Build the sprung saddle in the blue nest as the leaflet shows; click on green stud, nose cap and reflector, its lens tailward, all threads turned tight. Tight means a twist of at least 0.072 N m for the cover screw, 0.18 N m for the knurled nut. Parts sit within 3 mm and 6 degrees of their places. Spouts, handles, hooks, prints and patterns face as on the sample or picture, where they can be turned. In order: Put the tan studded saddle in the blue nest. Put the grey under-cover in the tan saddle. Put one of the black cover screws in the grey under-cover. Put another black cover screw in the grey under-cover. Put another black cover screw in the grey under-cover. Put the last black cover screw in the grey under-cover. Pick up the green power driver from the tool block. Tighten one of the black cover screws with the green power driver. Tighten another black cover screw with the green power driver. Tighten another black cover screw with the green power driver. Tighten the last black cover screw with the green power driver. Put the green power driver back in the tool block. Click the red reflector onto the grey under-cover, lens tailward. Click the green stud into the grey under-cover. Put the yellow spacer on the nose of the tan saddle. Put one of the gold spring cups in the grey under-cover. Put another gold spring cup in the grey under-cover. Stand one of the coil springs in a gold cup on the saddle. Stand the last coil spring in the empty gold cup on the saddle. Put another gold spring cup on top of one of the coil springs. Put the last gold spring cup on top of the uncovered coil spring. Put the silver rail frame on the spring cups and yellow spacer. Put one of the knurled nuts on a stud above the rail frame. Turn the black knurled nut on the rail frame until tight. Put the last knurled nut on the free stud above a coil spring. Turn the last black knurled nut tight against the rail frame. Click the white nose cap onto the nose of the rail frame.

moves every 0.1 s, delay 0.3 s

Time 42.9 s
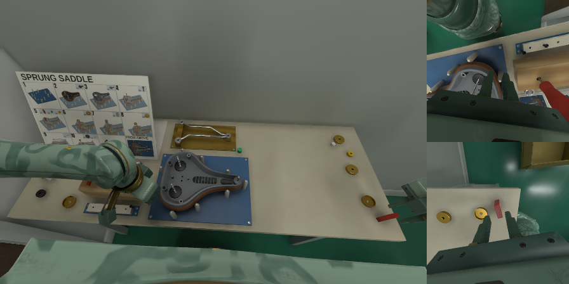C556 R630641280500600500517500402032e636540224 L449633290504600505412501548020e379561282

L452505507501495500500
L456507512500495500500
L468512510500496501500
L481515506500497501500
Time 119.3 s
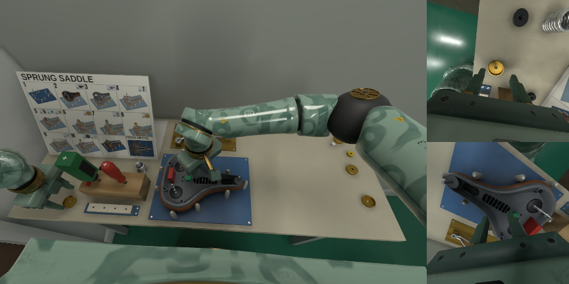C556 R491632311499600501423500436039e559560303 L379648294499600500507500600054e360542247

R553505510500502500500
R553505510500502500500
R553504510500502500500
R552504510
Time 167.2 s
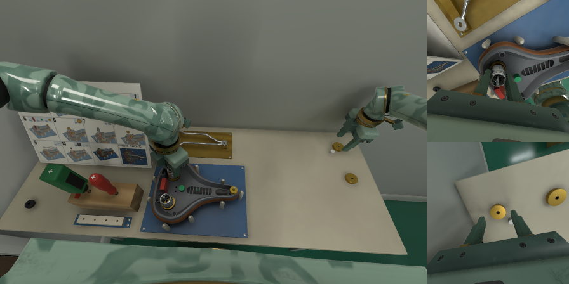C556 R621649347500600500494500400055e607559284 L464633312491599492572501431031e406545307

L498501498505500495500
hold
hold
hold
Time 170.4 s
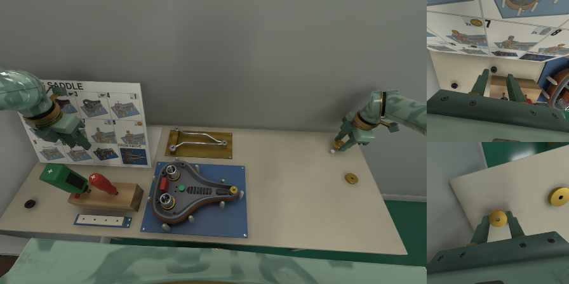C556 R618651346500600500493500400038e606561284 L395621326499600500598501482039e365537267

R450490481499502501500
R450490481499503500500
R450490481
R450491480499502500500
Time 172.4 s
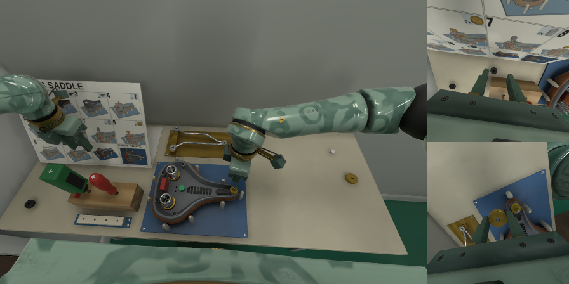C556 R512629307500600501476501403038e584553300 L394623326499600499599500484039e366537268

R450490481
R450490481500502500500
R452490481500502500500
R455491482500502500500
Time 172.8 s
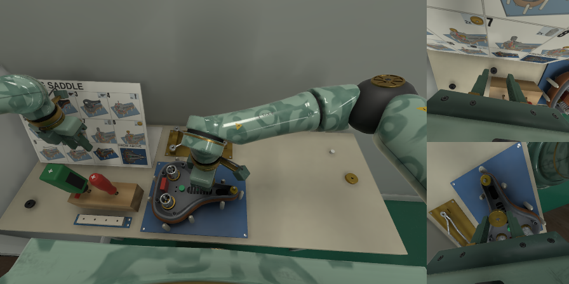C556 R491625298500600501473501404038e565554304 L394623326499600499599500484039e366537268

R462494485500502501500
R473498490500502501500
R484503494
R493507497
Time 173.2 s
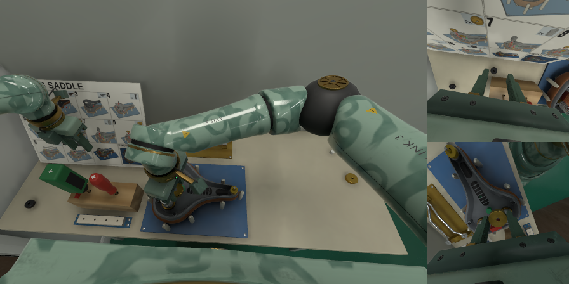C556 R470621291501600500470501405038e543554303 L395623326499600499599500484039e366537268

R497506499
R500504500
hold
hold
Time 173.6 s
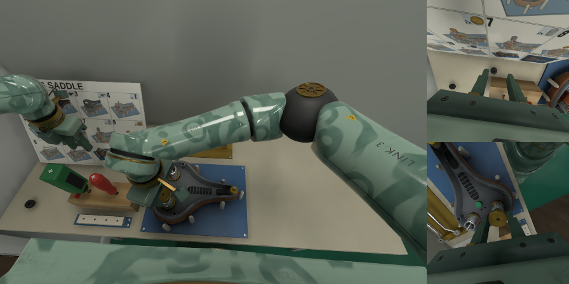C556 R464623288500600500469500405038e535555300 L395623326500600499599500484039e366537268

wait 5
R499501500
R498504501
R498506500
R499507500
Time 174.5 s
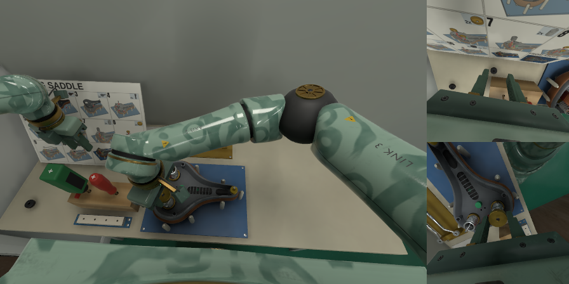C556 R464623288500600500469500405038e535556300 L394623326500600499599500484039e366537267

R500507500
R500507499
R500507500
R500507500
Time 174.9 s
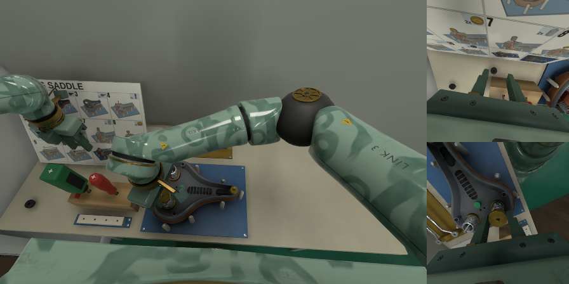C556 R463626289500600500469500405038e534557300 L395623326500600499599500484039e366537267

R500509501
R500507501 L500500500
R500504500
R500503500
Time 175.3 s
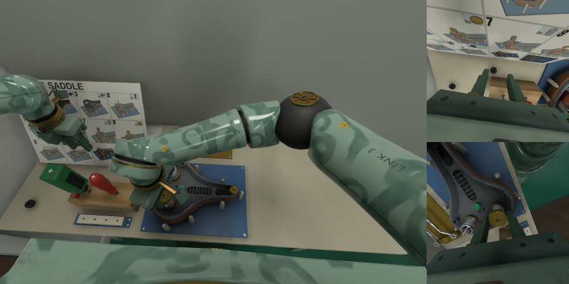C556 R463629289500600500469500405038e534559299 L394623326500600500599500484039e365537268

R500502500
R500501500
hold
hold
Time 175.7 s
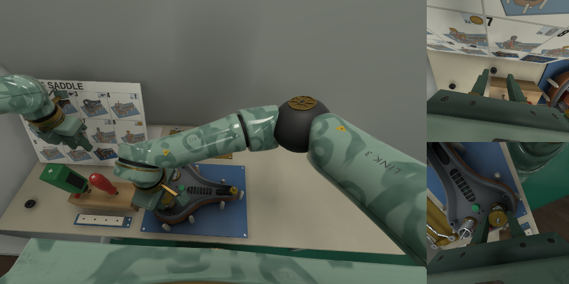C556 R463631289500600500469500405037e534560299 L395623326500600499599500484039e366537268

R500501500500501500510
R500501500500501500508
R500500499500500500500
R500499499
R500495499
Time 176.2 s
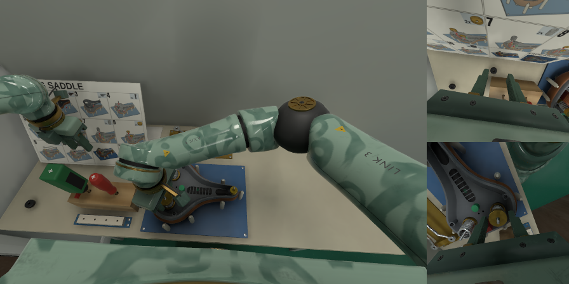C556 R463632289500600500468500405047e534560298 L395623326500600499599500484039e366537268

R500488500
R504477500500503500509
R511467501500506500500
R523471503500508500500e524488510
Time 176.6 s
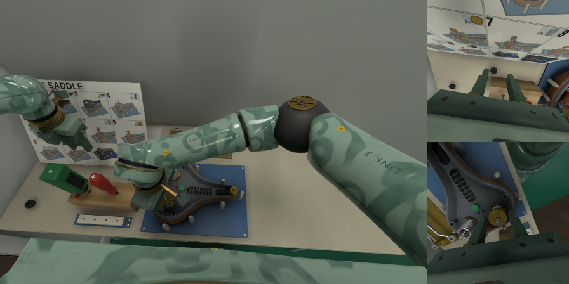C556 R463630289500600500468500405045e534560299 L395623326500600499599500484039e366537267

R539487506500510500500
R549502508500510499500
R552508508500509499500
R552511507500509500500
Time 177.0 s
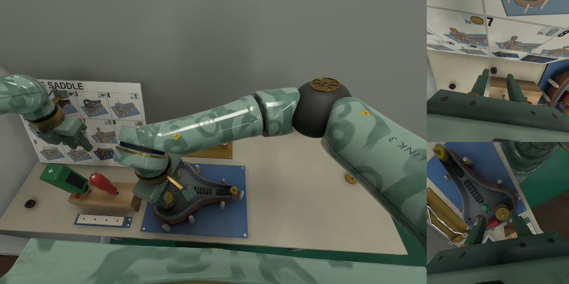C556 R471619290499600501459500409054e540554302 L395623326500600499599500484039e366537268

R552511507500508500500
R551511508500508499500
R551511508499509499500
R550510507499508499500
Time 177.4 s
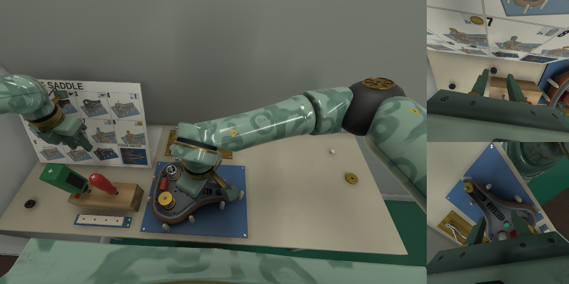C556 R493622293499600501447500415054e562555304 L395623326500600499599500484039e366537267

R551510507500508500500
R550510507500508500500
R550510508500508499500
R551510508500508499500
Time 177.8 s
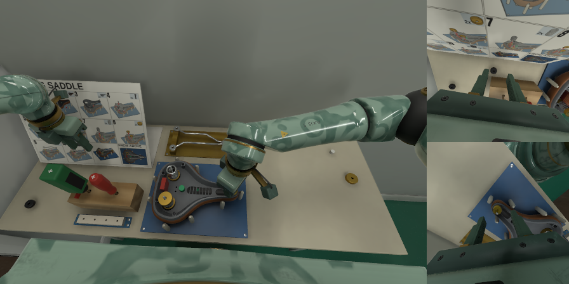C556 R515627297500600500437500422054e583556299 L395623326500600499599500484039e366537267

R551510508500509500500
R551510507500508500500
R551510507501508500500
R550510508501509500500
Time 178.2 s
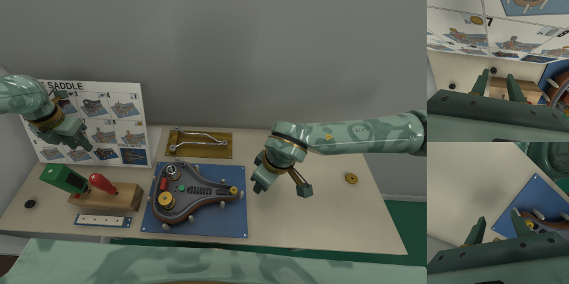C556 R537631300500600500428500431054e603555289 L395623326500600499599500484039e366537267

R550510508500509499500
R550510508500508499500
R550510508500508500500
R551510508500508500500
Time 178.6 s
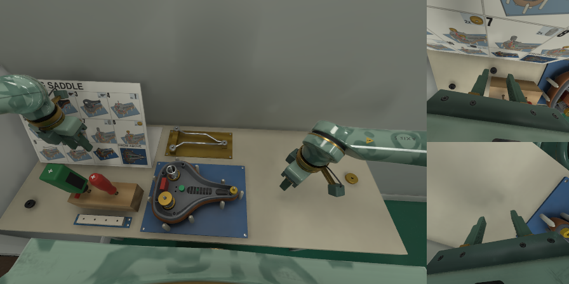C556 R559636304499600501419500441054e618554275 L395623326500600499599500484039e366537268

R551510508500508500500
R550509508500508500500
R550509508501509500500
R550510507501509500500
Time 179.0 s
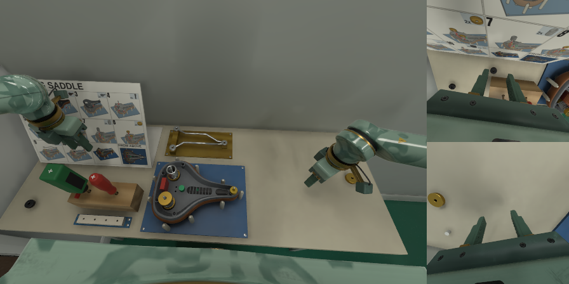C556 R581641307500600500413500451054e626552263 L395623326500600499599500484039e365537268

R550510507500508500500
R545508507500507499500
R538507506500506499500
R527505505501505500500
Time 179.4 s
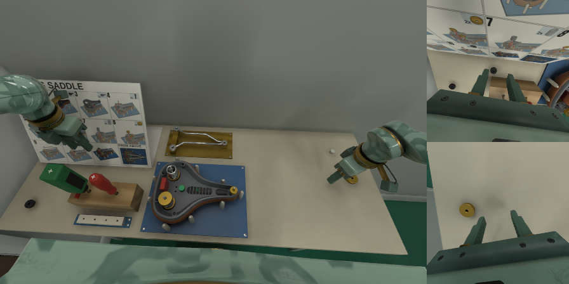C556 R603645310499600500407499462054e630551255 L395623326500600500599500484039e365537268

R517503503501503500500
R511502501
R508501501500501499500
R505500501
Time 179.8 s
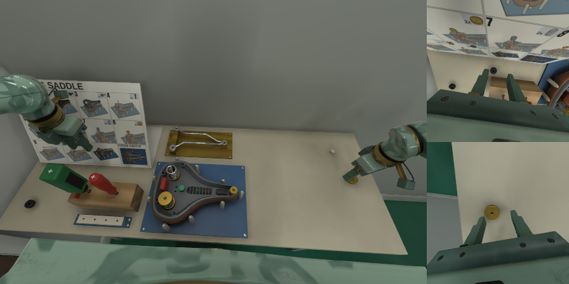C556 R617648313499600501405500470054e630551254 L395623326500600499599500484039e365537267

R502500500500501500500
hold
hold
hold
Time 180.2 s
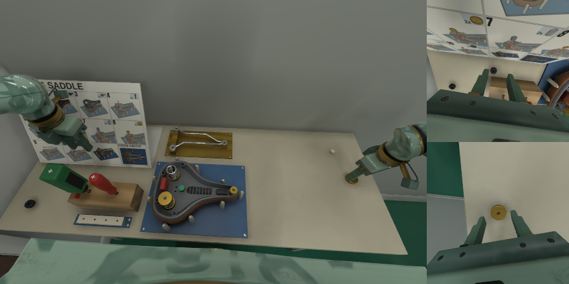C556 R621649313500600500404500472054e630552254 L395623326500600499599500484039e366537267

hold
R499507500
R498513500
R498515500
R500512500500499500500
R500508500
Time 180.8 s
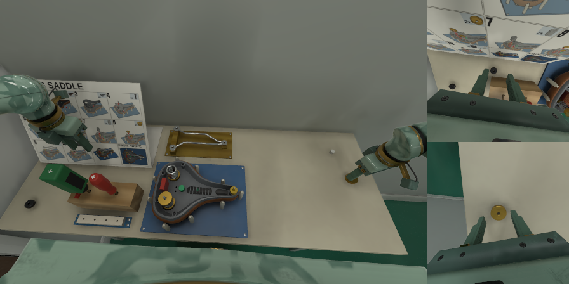C556 R620650313500600501404500472054e630552255 L395623326500600499599500484039e366537268

R500505500
hold
hold
R500499500500500500477
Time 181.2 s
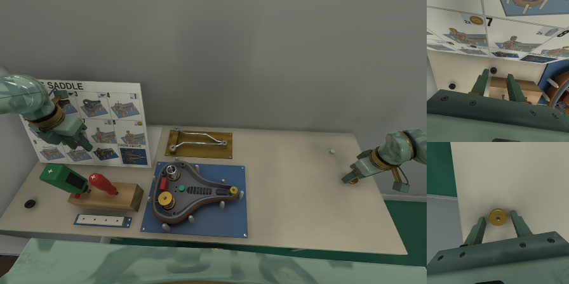C556 R620655313500600500404500471054e628555256 L395623326500600499599500484039e365537267

hold
hold
hold
R500498499500500500492
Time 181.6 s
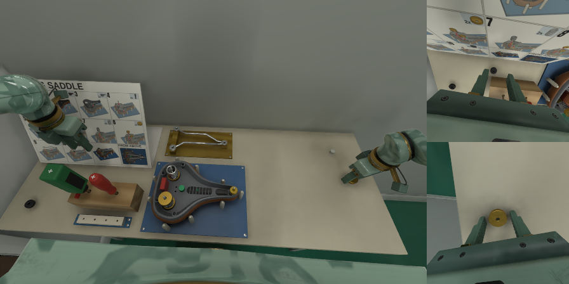C556 R620656313500600500404500471038e628556257 L395623326500600499599500484039e366537267

R500492499
R497484499
R480482499
R462483499e500491505
R452486499e497495510
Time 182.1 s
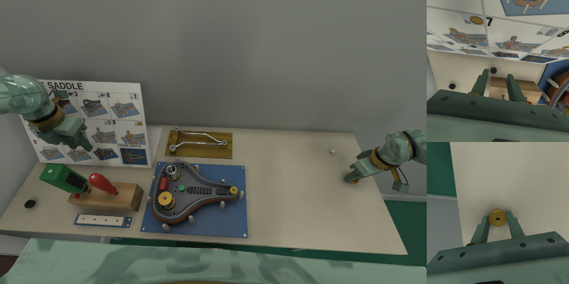C556 R620654313500600500404500471038e628555256 L395623326500600499599500484039e365537267

R448487499
R448490498
R447489499500500500500
R447489499
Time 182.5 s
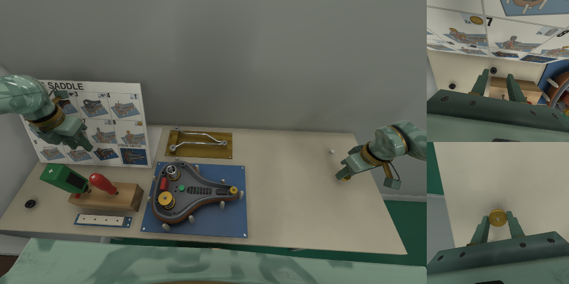C556 R606648313500600501404500471037e629552257 L395623326500600500599500484039e366537268

R448489499
R447489499499500500500
R448490499
R447490499
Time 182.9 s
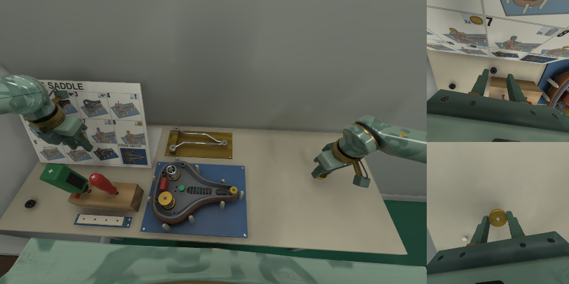C556 R583643313500600501404500471037e625553264 L395623326499600499599500484039e366537268

R448489499
R448489499e471503530
R447489499
R447489498
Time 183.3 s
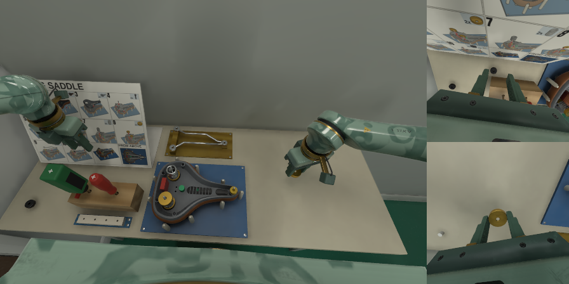C556 R560638313500600500404500471037e617556276 L395623326499600499599500484039e366537268

R448489498
R448489499
R448489499
R448489499
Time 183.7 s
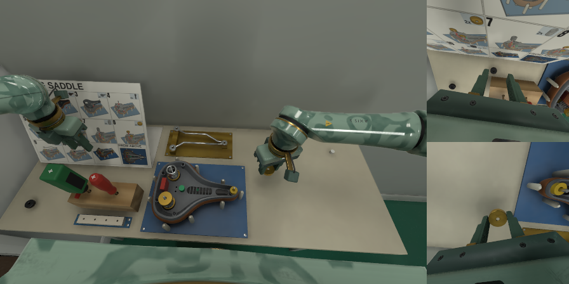C556 R537634312500600500404500472037e603558288 L395623326499600499599500484039e366537268

R448489499
R448489498
R448489498
R447489499
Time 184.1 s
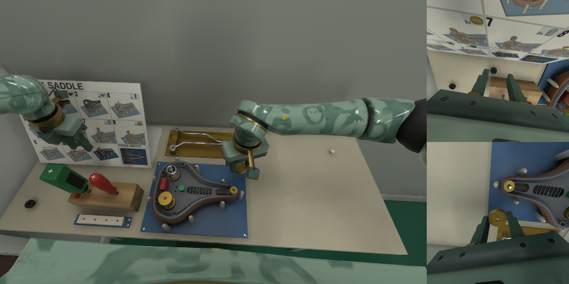C556 R514629312500600500404500472037e584559298 L395623326499600499599500484039e366537268

R448489499
R448489498
R450489499
R458492499
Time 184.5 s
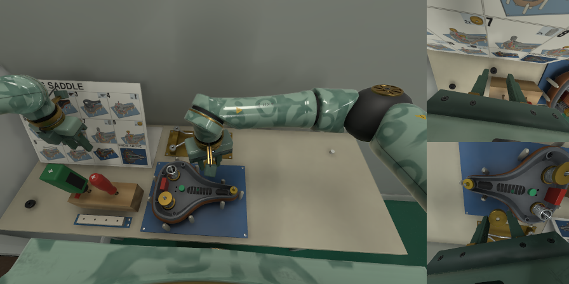C556 R492625312500600500404500472037e563558303 L395623326499600499599500484039e366537268

R468496499
R481502500
R492506500
R497506500
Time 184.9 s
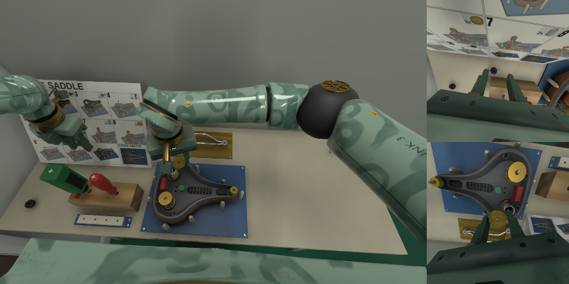C556 R471620311500600500404500472037e542556302 L395623326500600499599500484039e366537268

R499505500
hold
hold
hold
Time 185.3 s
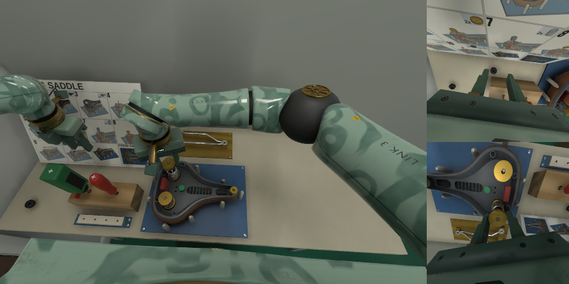C556 R465622311500600501404500472037e536556300 L395623326500600499599500484039e366537268

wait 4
R501503500
R501506500
R501507500
R501507500
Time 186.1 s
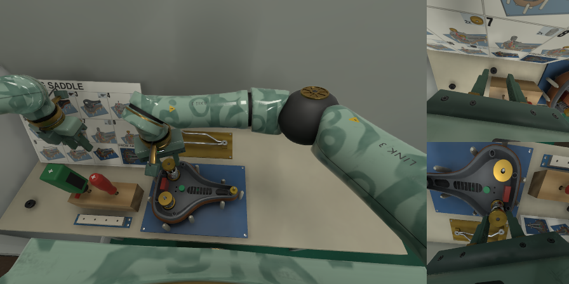C556 R465623311500600501404500472037e536557300 L395623326500600499599500484039e366537268

R500507500
R500508500
R500507500500500501500
R499506500500500502500
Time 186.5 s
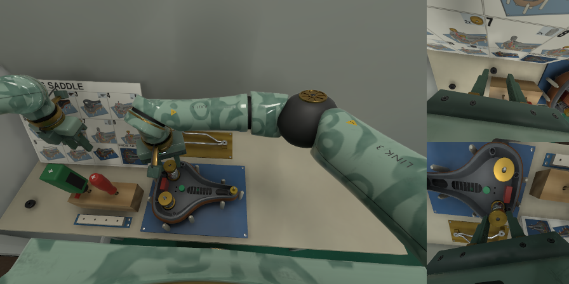C556 R465626311500600501404500471037e536559300 L395623326500600499599500484039e366537268

R499506500
R500505500
R500504500
R500503500500500499500
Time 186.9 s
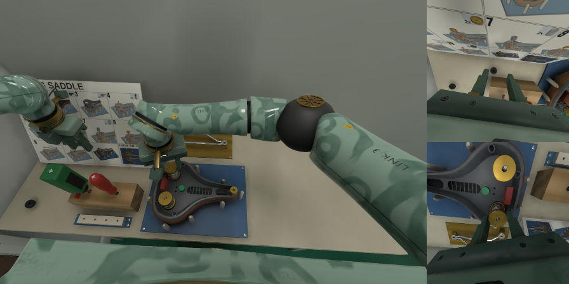C556 R465629311498600500404499471037e536561299 L395623326500600499599500484039e366537268

R501502500
R501501500501500499500
hold
hold
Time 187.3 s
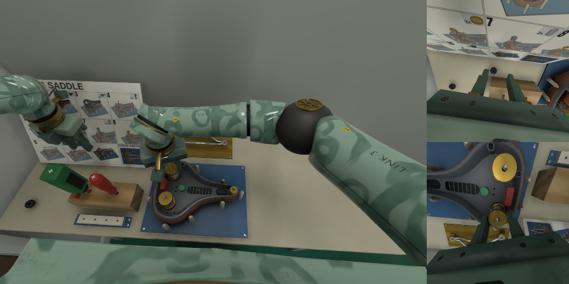C556 R465631311499600500404499471037e536562299 L395623326500600499599500484039e366537268

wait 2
R500500499499500500510
R500500499499500500508
R500500500500500500500
hold
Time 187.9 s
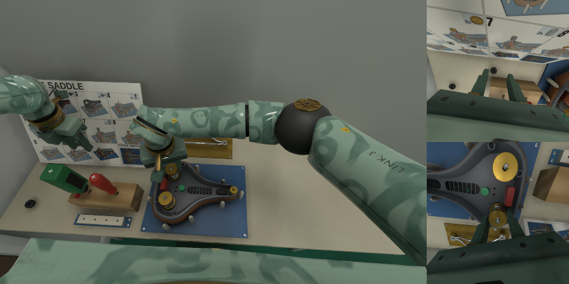C556 R465631311500600501404500471037e536562298 L395623326500600499599500484039e366537268

hold
hold
hold
hold
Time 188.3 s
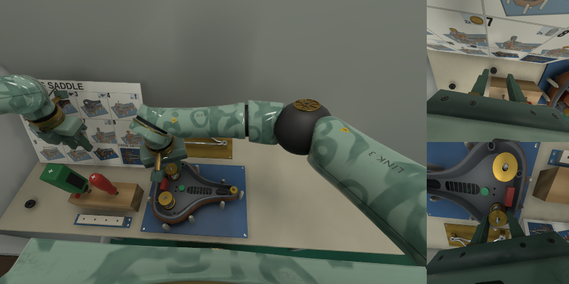C556 R465632311500600501404500471037e535562298 L395623326500600499599500484039e366537268

R500495499 L504500499500498500500
R500487499 L510501499500495500500
R505477500500498500487 L519501498500492500531
R512467502500496500500e515483509 L529502496500487500500
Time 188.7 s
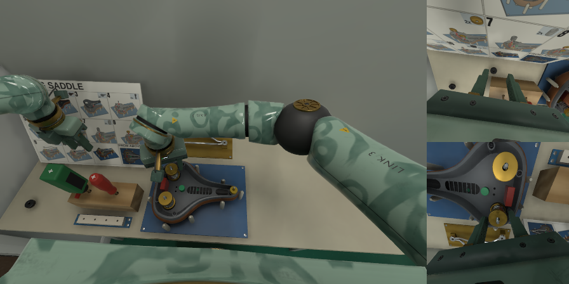C556 R465631311500600501404500471045e535562298 L395623326500600499599500484039e366537268

R525471504500494500500 L537503495500483500500
R539488507500493500500 L540503495500482500500
R549503510500493500500 L540503496500482500500
R552509510499494500500 L540503496499482500500e515498524
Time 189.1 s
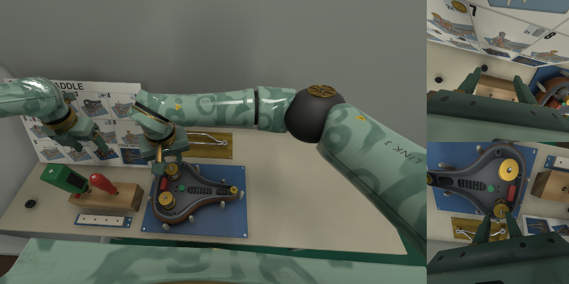C556 R469621312499600501405500468032e539557301 L404624325499600500600501500070e367538271

R552510510499494499500 L540503495499481500500e518497526
R551511510500495499500 L539503495500481500500
R551511510500495500500 L538503497500481499500
R551511510500494500500 L537503498500482499500
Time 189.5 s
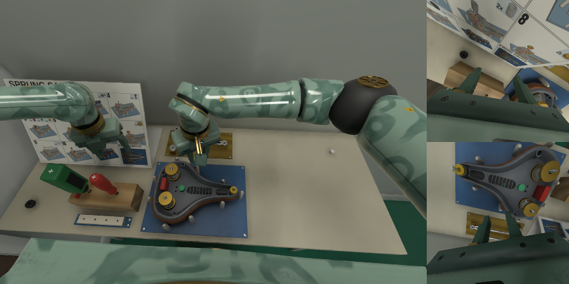C556 R489622316499600500409499458032e558555304 L422626323499600499596501527070e373537280

R551510510500494500500 L535502499500482500500
R551510509500495500500 L533502501500482500500
R551511509500495499500 L532503503500481500500
R551511510500494499500 L530503504500481500500
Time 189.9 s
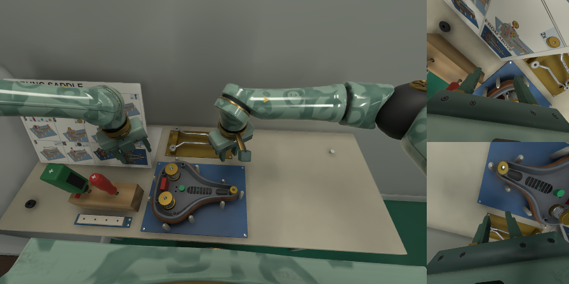C556 R511627321499600501413500451032e578555301 L438628322499600500585501552070e381538291

R550510510500494500500 L531503509500482499500
R551510510500495500500 L538503515500482499500e536501522
R551510510500495500500 L540504522500481500500
R550510510500495500500 L537504529500482500500
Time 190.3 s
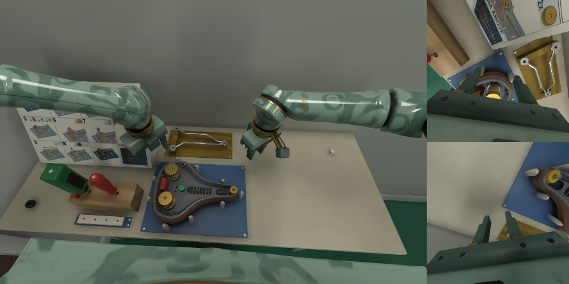C556 R533632325500600500418500443032e594554295 L451629324499600500567501574070e392538300

R551511510500495500500 L532504535500482500500
R550511510500494500500 L527503539500482500500
R551510510501494500500 L524505537500482499500
R551510510501495500500 L520509532501482499500
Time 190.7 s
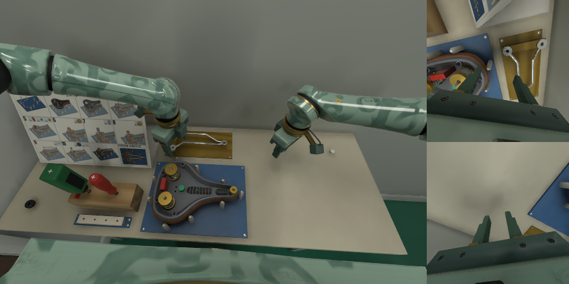C556 R555636329499600500422500437032e606553287 L468631335499600500545501589070e409540309

R550510510500495499500 L513513523501484500500
R549510510500494499500 L507514513501488500500
R550510510500494500500 L502513506501491500500
R549510510501495500500 L500509502500495500500
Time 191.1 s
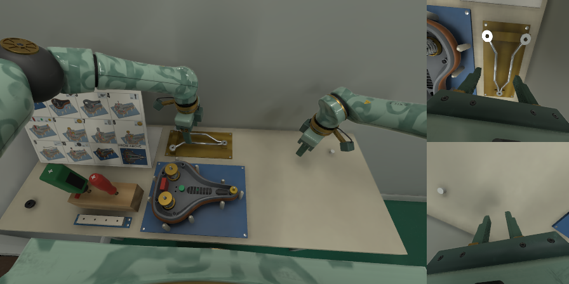C556 R578641334499600500428500431032e614553280 L478634350499600499519501598070e424545313

R545509508501495500500 L499505501500497500500
R537507507501496500500 L499503500
R527505506501497500500
R517503503500498499500
